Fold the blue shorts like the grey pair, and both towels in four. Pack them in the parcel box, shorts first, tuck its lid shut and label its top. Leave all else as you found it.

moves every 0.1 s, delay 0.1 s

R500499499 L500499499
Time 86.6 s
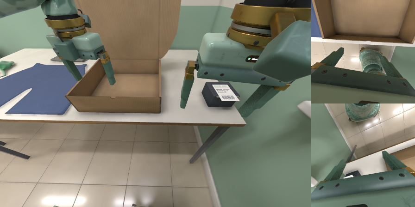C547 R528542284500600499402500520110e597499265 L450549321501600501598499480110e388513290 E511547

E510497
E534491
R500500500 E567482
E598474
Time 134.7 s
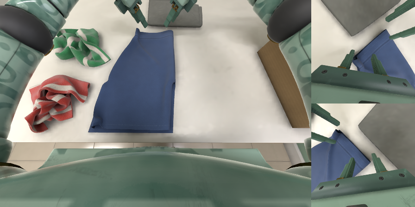C569 R513577378456589511556517581050e570531306 L484577377544589514558484420051e426539306 E500569

hold
hold
R499507494 L500508497
R497516489 L500516494
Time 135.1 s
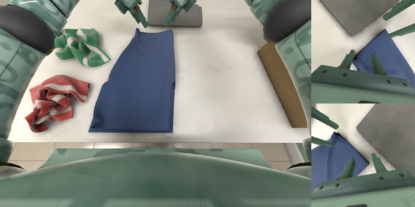C569 R512577379456589513556516581050e568531307 L484577377544589513558483420051e427539306 E500569

R497517490 L500517494
R498514493 L499514496
R499511495 L499511498
R500509498 L500509499
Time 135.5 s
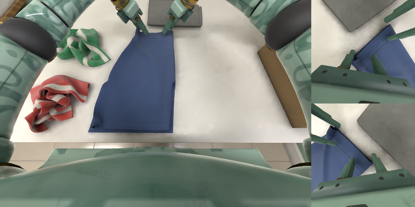C569 R511584375456589513556516581050e573536306 L484584375544589513558483420051e424544306 E500569

R500508499 L500508499
R500507499 L500506499
R500505499 L500504499
R500503499 L500504499
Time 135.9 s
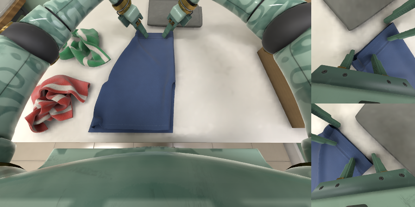C569 R511587375456589513556516581050e573538306 L484587375544589514558483420051e424546305 E500569

hold
hold
R499503498499500500495 L501504499499500500494
R499503497499500500491 L501504497499500500490
R498502497 L502503496
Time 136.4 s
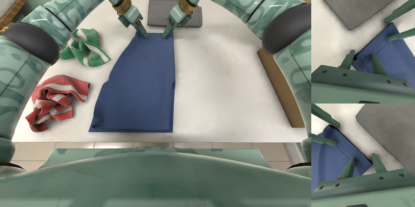C569 R511588375456589514556515581050e573538306 L484587376544589514558484420050e424546305 E500569

R497502496499500500493 L502503497499500500495
L502503497
R497501497499500501496 L502502497500500500495
R497501496 L502502497
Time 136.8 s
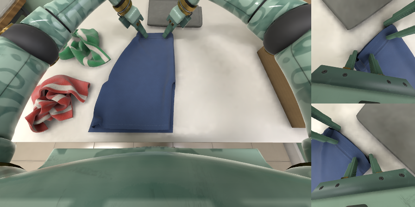C569 R511588374457589514557515581035e574538306 L484588375544589514558484420036e424547305 E500569

R498501497499500500495 L502501497499500500496
R498501497 L502501497
R498501498500500500495 L502501497500500500494
R498500498 L502501497
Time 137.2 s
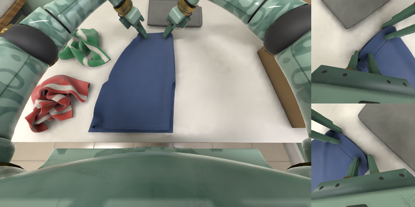C569 R510588373456589513557517581026e574538306 L485588374544589514558484420027e423547305 E500569

R499501498500500500495 L502501498499500500496
R499501498 L502501498
R499501498500500500491 L501500498500500500491
L501500498
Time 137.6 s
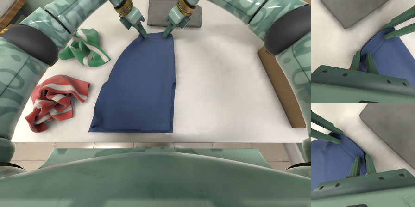C569 R510588373456589513556517581017e575539305 L486588373544589514558483421019e423547305 E500569

R500502499 L501501498
hold
hold
L500501499500500500494
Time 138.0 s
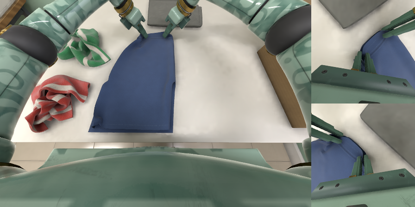C569 R509587372455589513556517581008e575539305 L486587372544589514558484420011e422547305 E500569

R499501499 L500501499500500500494
hold
hold
R500501499500500499495
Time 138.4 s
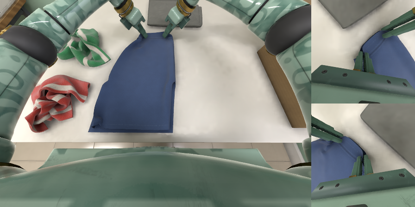C569 R509587372456589513556517581008e575539305 L486587372544589514558484420006e422547305 E500569

L500501499499500501490
R500502499
hold
L500501500500500500500
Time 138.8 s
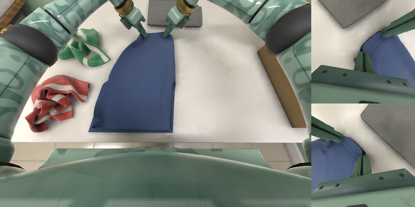C569 R509587372456589513556516581003e575538305 L486587372544589514558484420005e422547305 E500569

hold
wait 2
R500496497 L500496497
R500490495 L500489494
R500486494 L500486493e493490500
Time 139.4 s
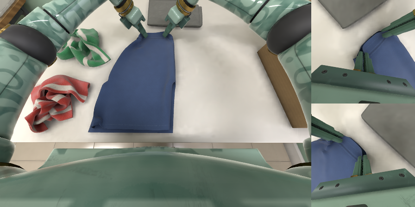C569 R509587371456589513557516581003e576538305 L486587372544589514558484420005e422547305 E500569

R500484493 L500485493
R500484493 L500484494
R500485494 L500485494
R500485494 L500485494
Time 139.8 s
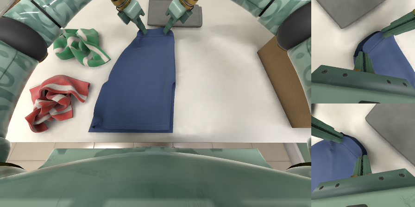C569 R509580369456589513557516581003e578535305 L486580369544589514558484420005e419543304 E500569

R500486494 L500486494
R500491496 L500491495
R500497498
hold
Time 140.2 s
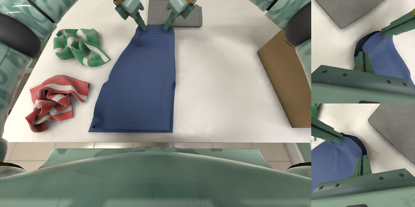C569 R509575367456589513556516581003e580532305 L486575367544589514558484420005e417541304 E500569

hold
R500494492501499499500 L500494492501501501500
R500490485501498498500 L500490485501503503500
R501487482501497497500 L499488482501503504500
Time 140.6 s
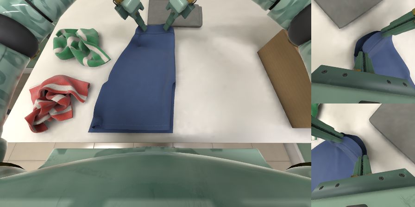C569 R509574365457589513556515582003e581531304 L486574365543589514558485420005e417540304 E500569

R500488482501497497500 L500489482501503503500
R500489482501497497500 L500489482501503503500
R500488482502497497500 L500488482501503503500
R500488482502497496500 L500488482501503503500
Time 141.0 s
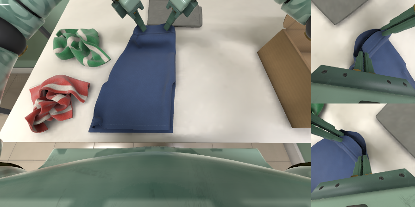C569 R509569357461591514553510584003e585528303 L486569357539591514555490417005e413537303 E500569

R500488482501497496500 L499488482501504504500
R500488483501497497500 L499488482501504504500
R501488483501497497500 L500488483502503503500
R500488482501496497500 L500488483502503503500
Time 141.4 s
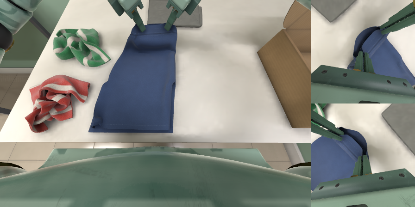C569 R509564350465592514550505587003e588524301 L486564350535592515551494414005e410533302 E500569

R500488482501496497500 L500489482501503504500
R500488482502497496500e503493498 L500488482501503504500
R500489484502498497500 L499489484501503503500
R500492490501498498500 L499493490
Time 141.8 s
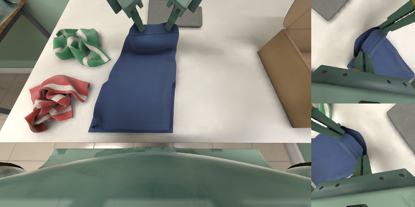C569 R509559342468594515545501589003e590520300 L486559342531594516547499412005e408528302 E500569

hold
L500499499500500501500
hold
hold
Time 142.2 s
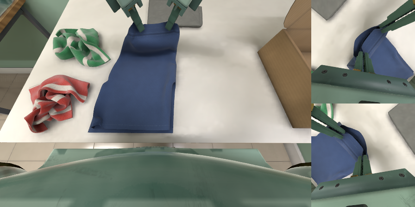C569 R509558340469594515544500590003e590518300 L486558341530594516547500411005e408527301 E500569

hold
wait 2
B493500500
B481500500
B468500500
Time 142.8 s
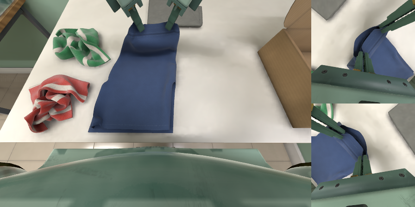C569 R509558340469594515544500590003e590518299 L486558341530594515547499412005e408526300 E500569

B457500500
B448500500
B442500500
B439500500
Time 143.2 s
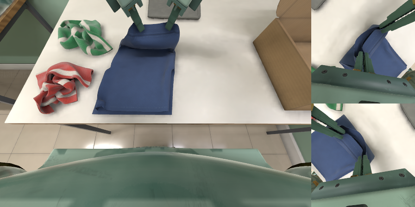C569 R509558340469594515544500590003e590518299 L486558341530594516547500411005e408527301 E500569

B439500500
B442500500
B448500499
B458500499
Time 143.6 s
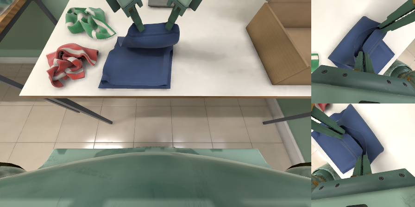C569 R509558341469594515544500590003e590518300 L486558341530594516547500411005e408527302 E500569

B470500500
B482500500
hold
hold
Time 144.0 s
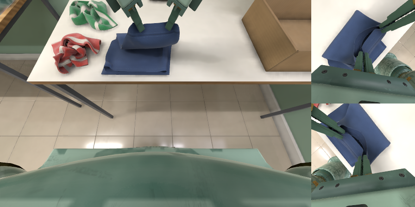C569 R509558341469594516544500590003e590518300 L486558341530594516547500412005e408527302 E500569

hold
hold
hold
hold
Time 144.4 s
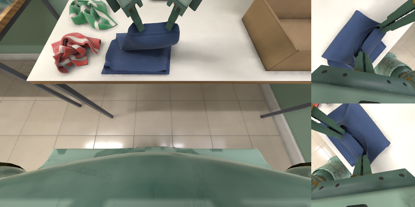C569 R509558341469594515544500590003e590518300 L486558341530594516547500411005e408527301 E500569

hold
hold
hold
R500504492505499500500 L500504492505501500500
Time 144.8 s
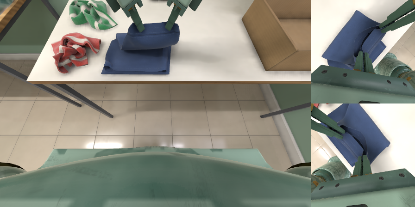C569 R509558341469594515544500590003e590518300 L486558341530594516547500411005e408527301 E500569

R501508485510499500500 L500509485510501500500
R501509482512499500500 L500509481512501501500
R501509483511498500500 L500509482512501501500
R501510485511498499500 L500510484511502501500
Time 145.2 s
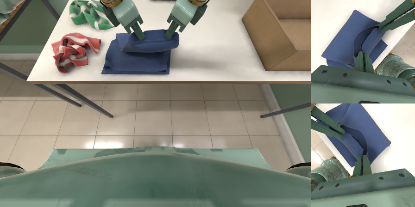C569 R509561336469591526543489589003e595520298 L486561336530591527546511412005e403529300 E500569

R501509486512499499500 L500510485511502501500
R501509486512499500500 L500510486511501500500
R500509487511498500500 L500509487512501500500
R500509489511499499500 L500509488512502501500
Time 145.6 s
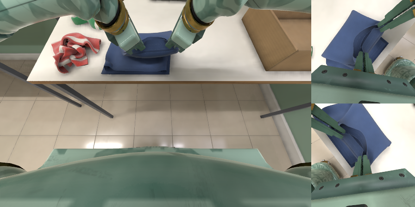C569 R510566329468584543541471586003e599522296 L487566329531584544544528415004e400533298 E500569

R500509490511499499500 L499508490511501501500
R500509490507499500500 L500508490
R501509489 L500510489502500500500
R501510490 L500510490
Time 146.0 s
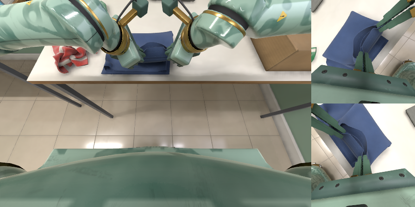C569 R510570325468578553540460583003e600524295 L487570325531579554543539418004e398537297 E500569

R500510490 L500510490
R500510491 L500510491
R501510492 L500509492
R501510492 L500509492
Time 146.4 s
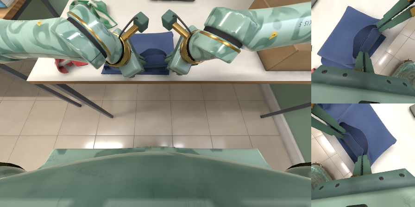C569 R510574322468578553540460583003e600527296 L487574321531578554543540419004e398540296 E500569

R500509493 L500510493
R500509494 L500510494
R500509495 L500509495
R500505497 L500505497
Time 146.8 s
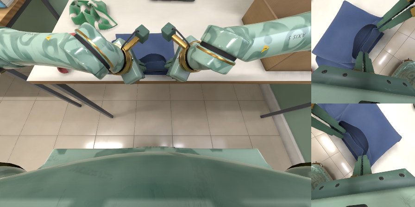C569 R510579319468578553540460583003e600529296 L487579319531578554542539419004e399543296 E500569

hold
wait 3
R501500499500500500510 L500499499500500500510
R501500499500500500505 L500499499500500500503
hold
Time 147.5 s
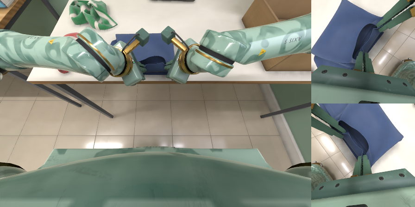C569 R510580318468578553540460583013e600530296 L487580318531578554542539418012e399544296 E500569

R500499499500500500505 L500500499500500500497
R500499498500500500510 L500500498500500500510
hold
R500499497499500499500 L500499496499501501500
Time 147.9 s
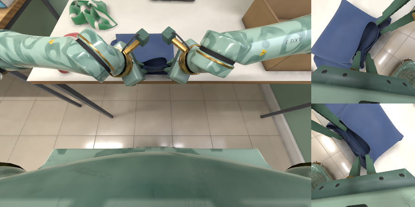C569 R510580318468579553540461583016e600530296 L487580318531579554542539418016e399544296 E500569

R500499494497499499500 L499499493497501501500
R500499490496499499504 L499498490496501501504
R502498487495499499500 L499498488495501501500
R502497485495499499500 L498497486495501501500
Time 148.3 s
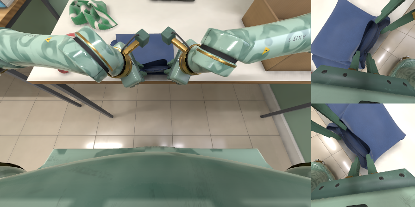C569 R510580316468580550539463584020e599530296 L487580316531580551541537417020e399543296 E500569

R502496485495498499500 L498496485495501501500
R502495487494498499504 L498495487495502501504
R502494490494499499500 L498494490494502501500
R502493494494498498505 L497493494493502502505
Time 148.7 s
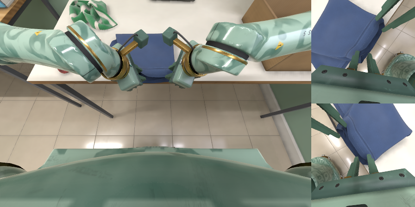C569 R511579309468585542536470588024e600528295 L486579309530585543539531413024e398539296 E500569

R502491497493497496500 L496492497492503504500
R502489499492496495505 L494488498492504504506
R502485500491495496500 L491484499491505504500
R502481501491495496505 L489480501491505504505
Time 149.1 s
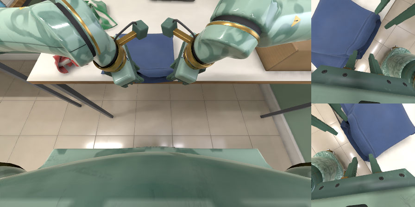C569 R512575308471590532531477592034e600525295 L484575307528590532533522408035e397534296 E500569

R502477502491496496500 L488477502491504504500
R502474503491496496506 L486475503491504504505
R502471505492495496500 L484472505492505504500
R501470507492495495505 L483470507492505504505
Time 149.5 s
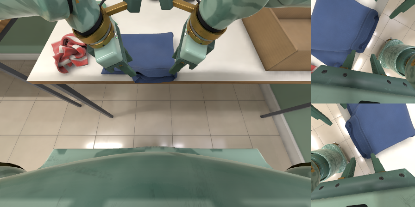C569 R513565309475595517523489597045e599518295 L478565308524595517526511404045e394526294 E500569

R502468509491496495500 L482468509491504504500
R502474508493497497500 L486474508493503503500
L494487503497502502500
R500498500
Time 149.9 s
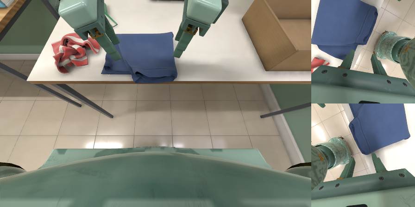C569 R514552312480598503516500599050e595510295 L471552312521598504519501402050e393517291 E500569

hold
hold
hold
E502498
E519483
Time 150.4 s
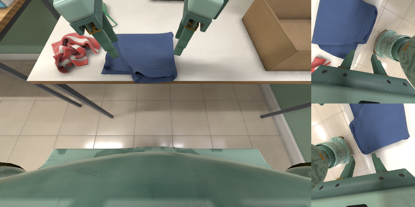C569 R514552312480598503516500599050e595510295 L471552312520598504518500402050e393516292 E500569

E548457
E579428
E598410
E598410
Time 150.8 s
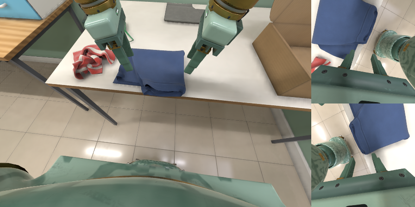C563 R522554308481598506527500596050e601511282 L480553312520598502507500400050e400518301 E507563

E578429
hold
hold
hold
